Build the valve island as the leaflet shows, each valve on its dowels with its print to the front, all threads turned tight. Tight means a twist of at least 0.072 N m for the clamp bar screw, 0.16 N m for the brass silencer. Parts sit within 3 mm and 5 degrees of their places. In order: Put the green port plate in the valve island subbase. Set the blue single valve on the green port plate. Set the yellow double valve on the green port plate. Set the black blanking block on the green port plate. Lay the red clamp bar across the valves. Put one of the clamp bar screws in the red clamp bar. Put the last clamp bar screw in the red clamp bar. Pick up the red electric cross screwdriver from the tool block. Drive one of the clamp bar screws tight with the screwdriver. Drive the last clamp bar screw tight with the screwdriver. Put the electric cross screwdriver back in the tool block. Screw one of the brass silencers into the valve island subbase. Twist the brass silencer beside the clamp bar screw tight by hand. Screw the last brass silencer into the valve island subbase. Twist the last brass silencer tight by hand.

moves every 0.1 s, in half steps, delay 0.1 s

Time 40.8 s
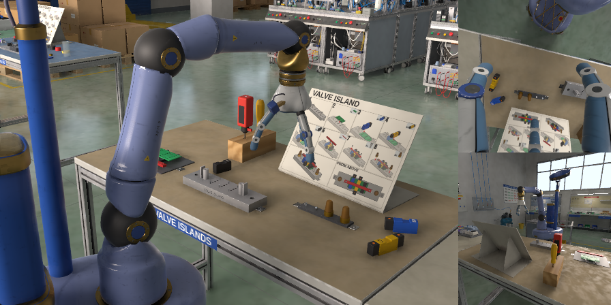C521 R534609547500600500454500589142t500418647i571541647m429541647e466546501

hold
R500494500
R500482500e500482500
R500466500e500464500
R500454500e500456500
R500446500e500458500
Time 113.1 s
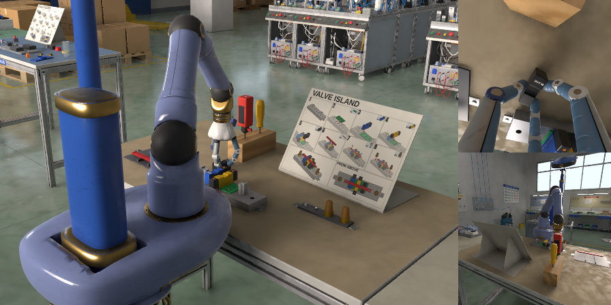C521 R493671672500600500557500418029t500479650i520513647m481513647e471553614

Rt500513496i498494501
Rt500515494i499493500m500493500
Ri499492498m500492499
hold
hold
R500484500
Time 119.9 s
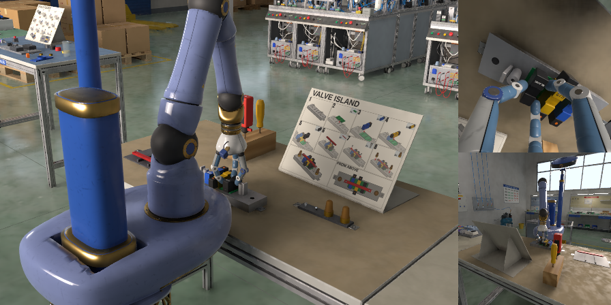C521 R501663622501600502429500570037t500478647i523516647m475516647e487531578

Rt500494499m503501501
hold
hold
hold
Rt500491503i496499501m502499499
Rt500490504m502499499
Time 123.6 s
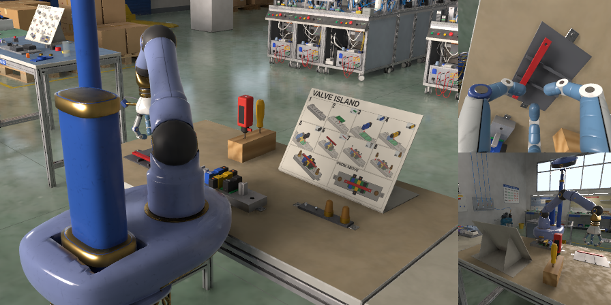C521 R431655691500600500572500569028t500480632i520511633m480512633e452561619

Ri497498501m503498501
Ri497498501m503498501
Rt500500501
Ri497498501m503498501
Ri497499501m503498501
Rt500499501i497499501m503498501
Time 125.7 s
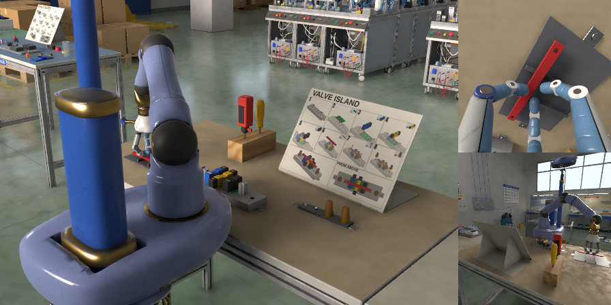C521 R428672690500600500572500569022t500481636i517510642m484510642e449567622

Rt500498504i502501502m498501502
Rt500497504
Rt500497504i502501502m498501502
Rt500502503i500500501m500500501
Rt500502502i500500501m500500501
Rt500502502i500500501m500500501
Rt500502502
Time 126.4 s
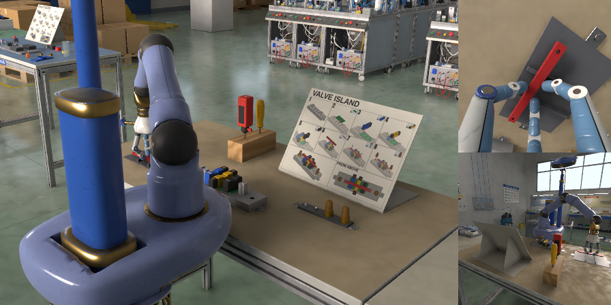C521 R428672690500600500572500569027t500479643i519511645m481511645e449567622

Rt500503502m499500501
Ri500500501
Rt500504502
hold
Rt500504501
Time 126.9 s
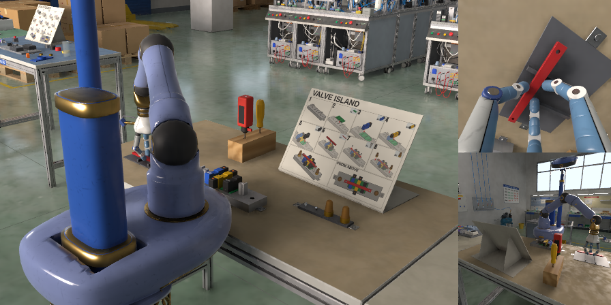C521 R428672690500600500572500569027t500482647i520512647m480512646e449567622

Rt500504501m500500501
Rt500504500i500499499m501499501
Rt500505500i500498499
Rt500505500i500497499m501498500
R500498500t500505500i500496499m501497499
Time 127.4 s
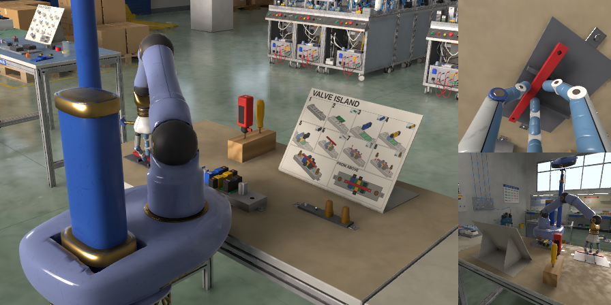C521 R428672690500600500572500569026t500484649i520512646m480512648e449567622

R500492500t500507499i500495499m501496499
R500484500
R500478497
R500474497
R503466497
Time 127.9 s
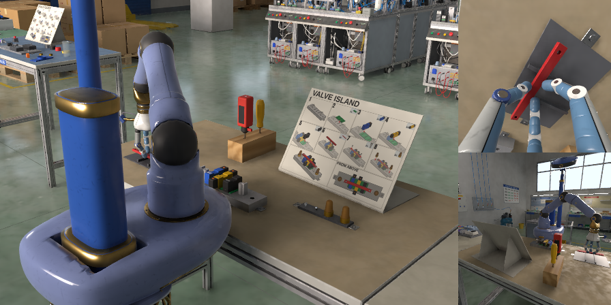C521 R428667690500600500572500569024t500486650i520511646m481512647e450565621

R511458492499500501500
R539460468497500503500
R568462444496500504500
R587464429494500506500
R594464422494500506500
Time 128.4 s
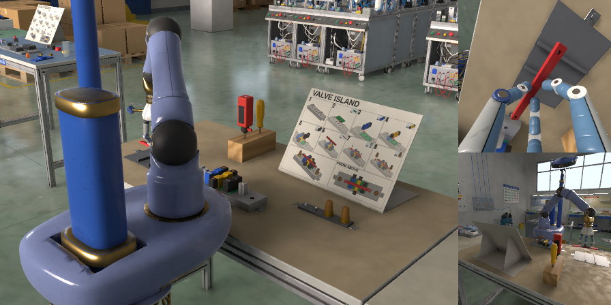C521 R442657679497600498572503569024t500486650i520511646m481512647e459551612

R596466420494500506500
R596470418494500503500
R591480416494500503500
R593488412
R594496410
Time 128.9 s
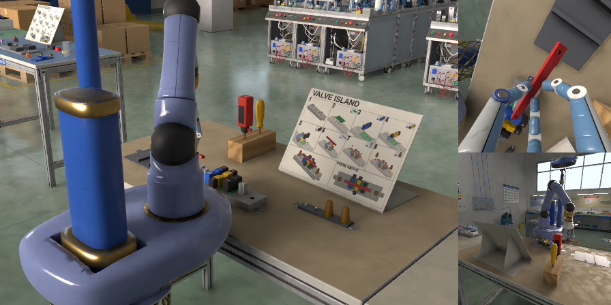C521 R467650657493600496572508569024t500486650i520511646m481512647e472537595

R590500409
R590500409
R587500412
R573508426
R556518445
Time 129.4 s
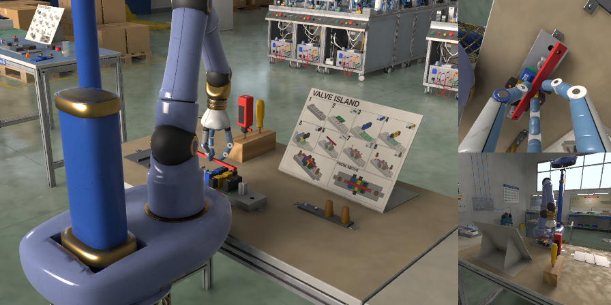C521 R491651633493600496572508569024t500486650i520511646m481512647e478530580

R531526472
R510530490
R501520499
R500508500
hold
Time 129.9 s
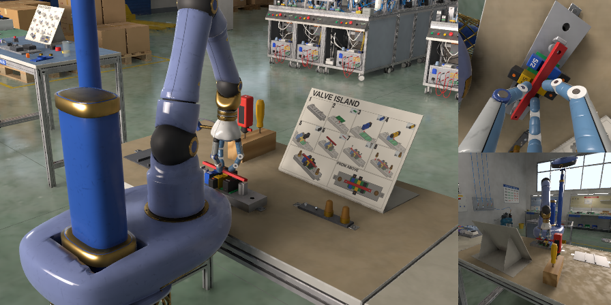C521 R495656630493600495572508569024t500486650i520511646m481512647e480532583

hold
hold
R500500500496500501500
R500504503490500507500
R500508503484500513500
R500510503483500514500
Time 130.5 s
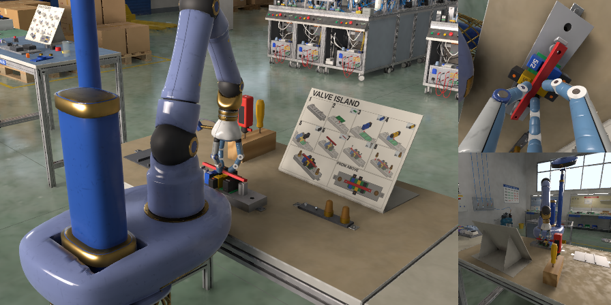C521 R495657630489599488571517568024t500486650i520511646m481512647e482534587

R500508503484500513500
R500508503484500513500
R500500500500500500500
Rt500508496i499501500m498499499
Rt500509495m497499499
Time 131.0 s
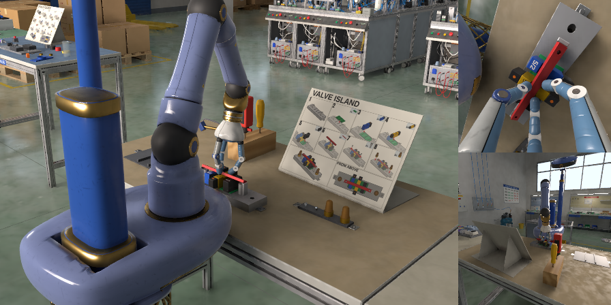C521 R494658630484597482570524567024t500486650i520511646m481513647e485536590

Rt500511494i498501500m496498499
Rt500512494i498498501m497495499
Rt500512494i498495500m499494499
Rt500509495i500496500m500495499
Rt500504496i504500499m495499499
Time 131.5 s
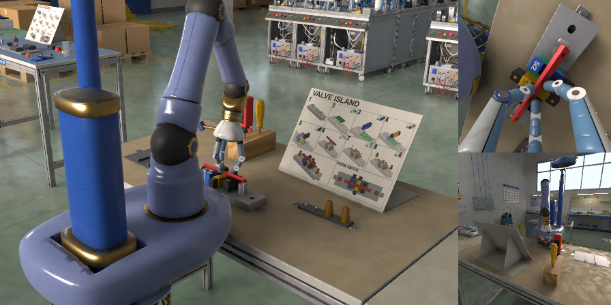C521 R494658630484597482570524567023t500492646i519515648m478516647e485536590

Rt500501497
Ri504500499
Ri504500499m495499499
Ri504501499m494501500
Rt500502498i505503500m494503500
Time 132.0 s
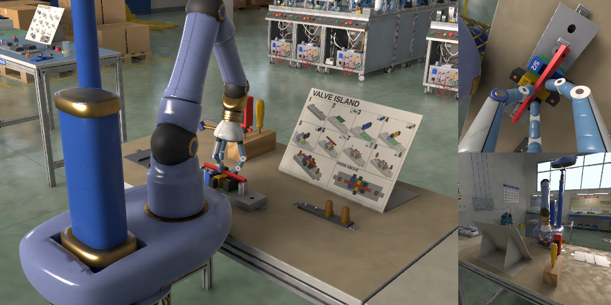C521 R494658630484597482570524567031t500492644i525516646m471517646e485536590

Ri506505501m497504501
Ri506506501m498504501
Rt500501499m500502501
Rt500500498i506506501
Rt500500498i506506501
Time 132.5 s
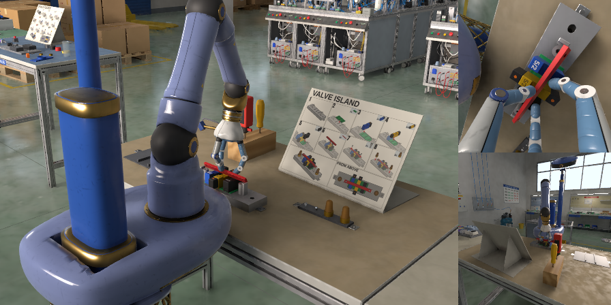C521 R495658630484597482570524567037t500493642i528519647m468521647e485536590

Ri506506501
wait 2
R500500500
R500496500i505503501
R500484500
R499470501i503499501
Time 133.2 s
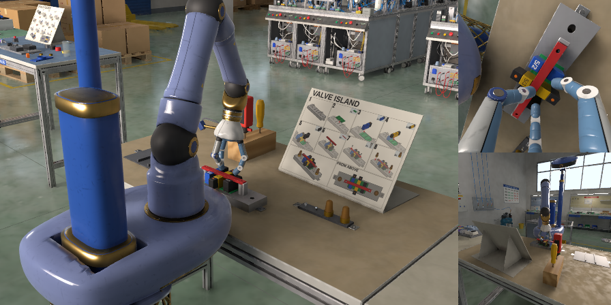C521 R495657630484597482570524567041t500493640i533524647m468521647e484535589

R499466499506506494500i500497500m499500500
R499470499511512489500m498499499
R497472497514516483500i499497499
R497472497517518480500i500498499
R497476497517516483500m499500500
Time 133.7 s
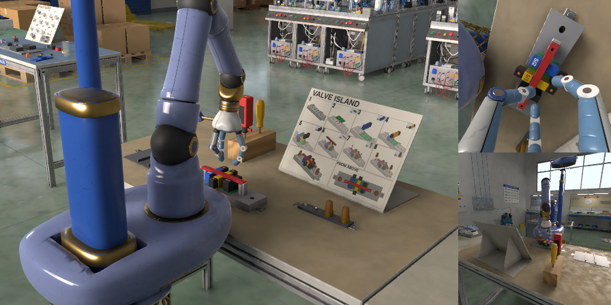C521 R494649630492599492578511562040t500493640i534521647m467520647e477529577

R499482499511512489500
R500490500506508494500
R501496501501502496500
hold
R500500500
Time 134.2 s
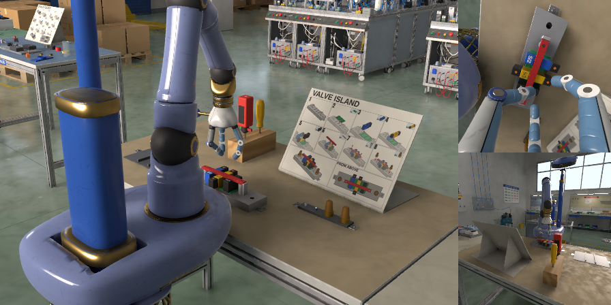C521 R494645630501600500583499556041t500493640i534520647m466520647e474527573

hold
hold
Rt500480506i507504500m493504500
Rt500457507i512507500m488507500
Rt500452505i516509500m484509500
Rt500464502i517509500m483509500
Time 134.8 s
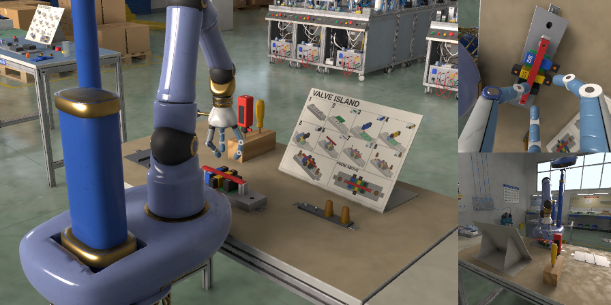C521 R494645630500600500583500556071t500465647i542524647m459524647e474527573

Rt500475499i516509500m483509500
Rt500480499i515508499m484509499
Rt500479499i512507500m484509499
Rt500486500i512507500m491505500
Rm493504500
